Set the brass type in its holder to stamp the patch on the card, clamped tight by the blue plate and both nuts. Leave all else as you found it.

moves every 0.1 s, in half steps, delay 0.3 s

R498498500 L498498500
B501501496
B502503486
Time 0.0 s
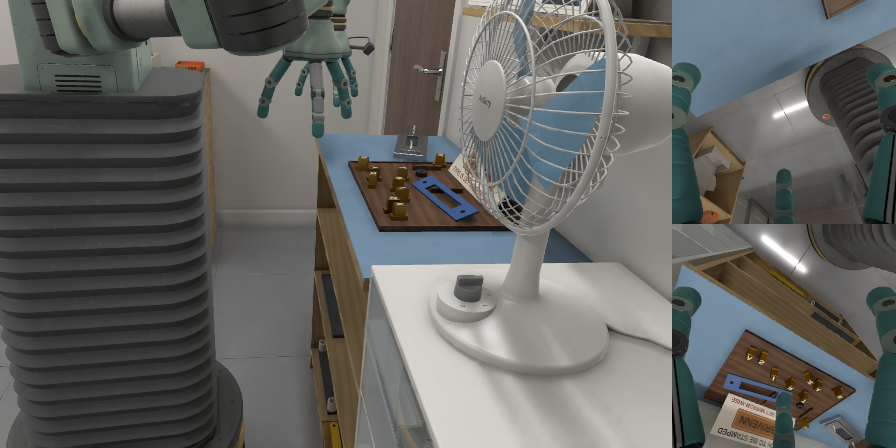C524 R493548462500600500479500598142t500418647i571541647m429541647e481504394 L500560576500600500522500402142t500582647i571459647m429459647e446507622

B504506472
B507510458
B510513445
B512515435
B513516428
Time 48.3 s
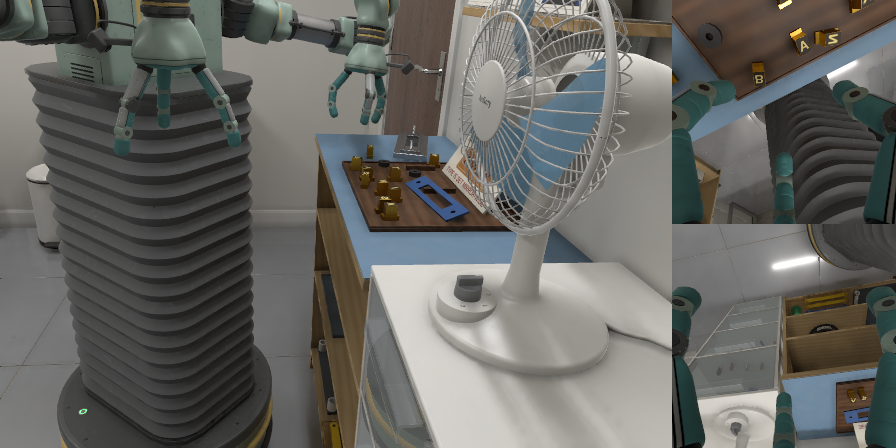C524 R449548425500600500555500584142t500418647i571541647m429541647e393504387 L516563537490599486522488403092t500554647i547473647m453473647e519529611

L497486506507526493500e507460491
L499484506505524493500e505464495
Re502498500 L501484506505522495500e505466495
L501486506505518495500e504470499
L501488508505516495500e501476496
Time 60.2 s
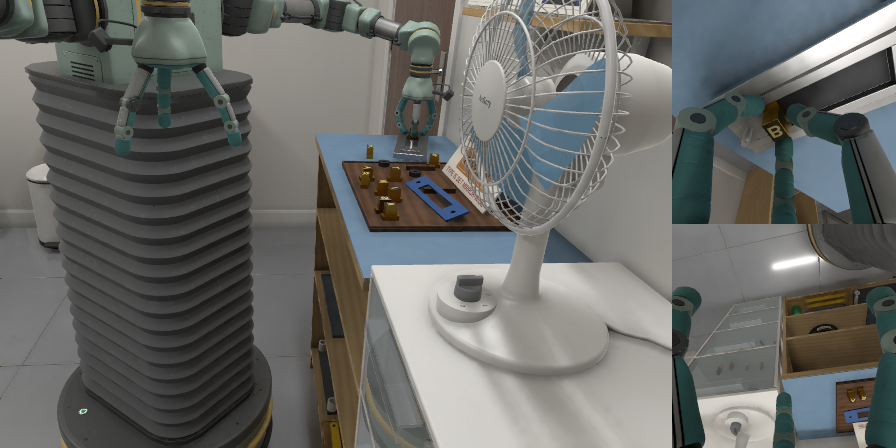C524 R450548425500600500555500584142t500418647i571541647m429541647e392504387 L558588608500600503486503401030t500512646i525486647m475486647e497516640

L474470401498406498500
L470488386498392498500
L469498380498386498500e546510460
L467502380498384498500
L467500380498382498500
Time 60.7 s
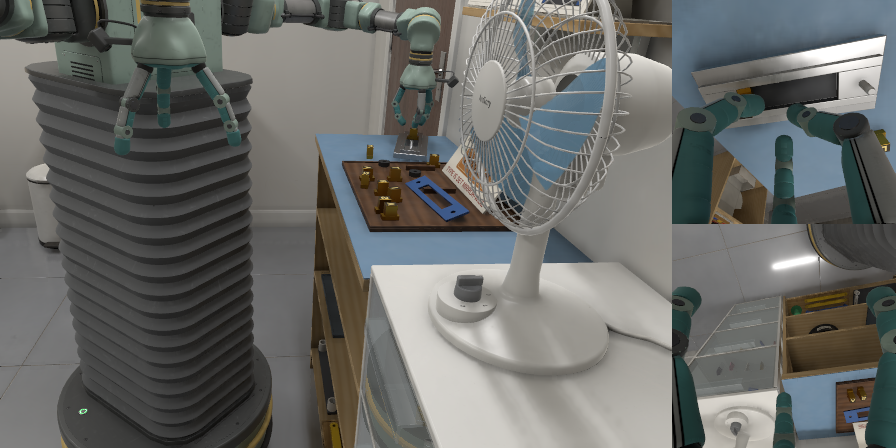C524 R449548425500600500555500584142t500418647i571541647m429541647e392504387 L556579597501600503525502403030t500512646i525486647m475486647e498515638

L466502378498380498500
L466502376498378498500
L467502372498376498500
L465502369498374498500
L465500367498372498500e559534404
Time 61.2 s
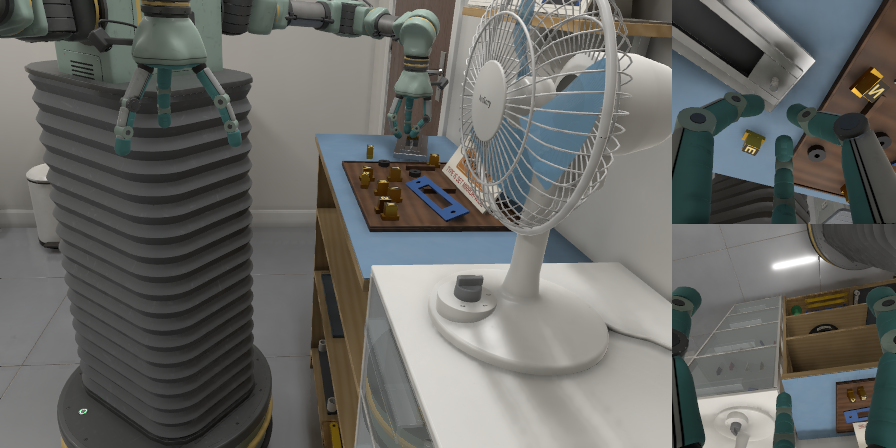C524 R450548425500600500555500584142t500418647i571541647m429541647e392504387 L549580571500600502590501456030t500512646i525486647m475486647e508518629

L465502369498372500500
L465502369498370500500
L467502372498372498500
L467502372498374498500
L469500382498384498500
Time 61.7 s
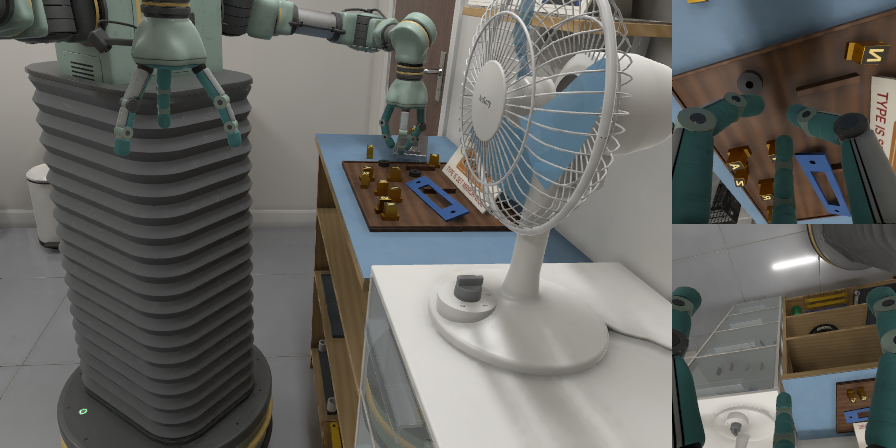C524 R449548425500600500555500584142t500418647i571541647m429541647e392504387 L542581543500600502589499546030t500512646i525486647m475486647e520525611

L471502399498400500500e519530400
L477500422498420500500e513514423
L484500445498444500500e510500447
L491498466498464500500e506502462
Le503502482
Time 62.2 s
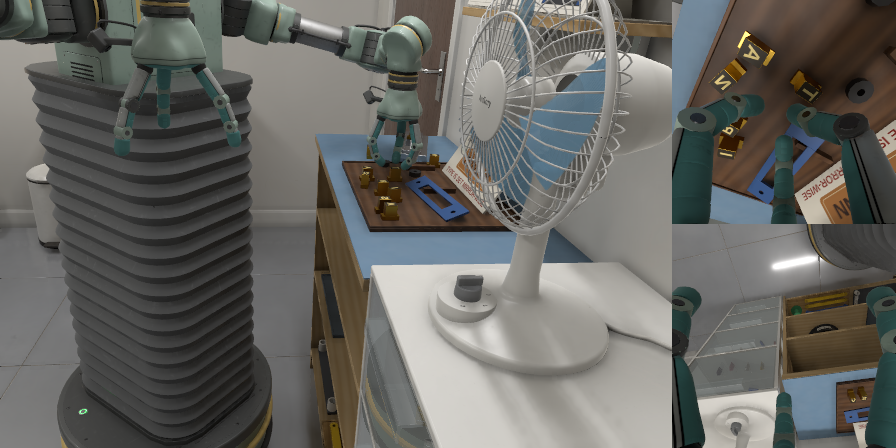C524 R449548425500600500555500584142t500418647i571541647m429541647e392504387 L536582517500600501523499597030t500512646i525486647m475486647e527534587

hold
hold
hold
hold
hold
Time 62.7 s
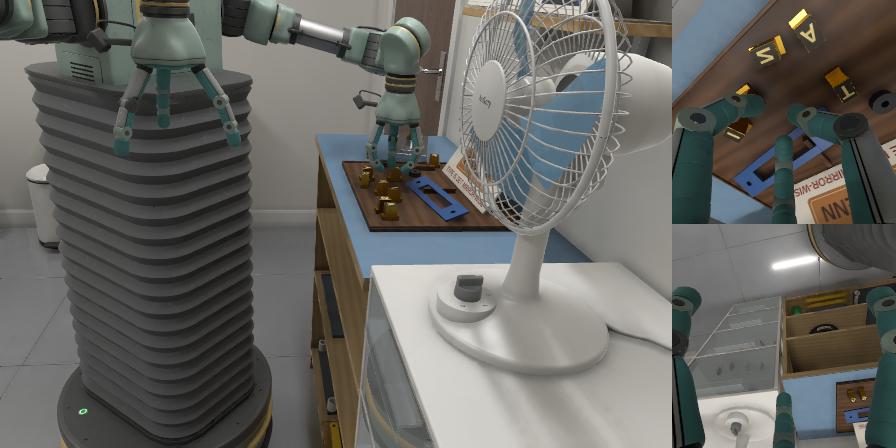C524 R449548425500600500555500584142t500418647i571541647m429541647e392504387 L534582511500600500502500600030t500512646i525486647m475486647e528535580

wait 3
L491498491508500499500
L485496478516500498500
L479496465522500499500e513464423
L478494460522500499500e510462417
L479494466520500499500e507466428
L483496477514500498500e504474448
hold
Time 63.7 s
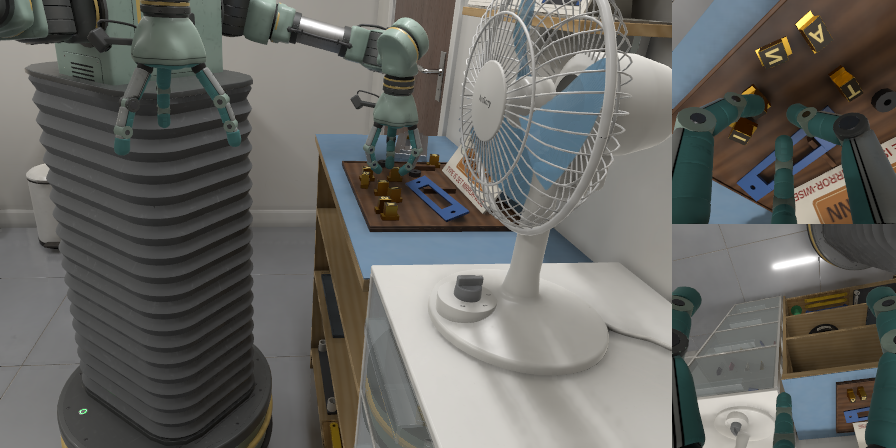C524 R449548425500600500555500584142t500418647i571541647m429541647e392504387 L533582509500600506502494600030t500512646i525486647m475486647e529532573

hold
hold
hold
hold
L497516504500490500500
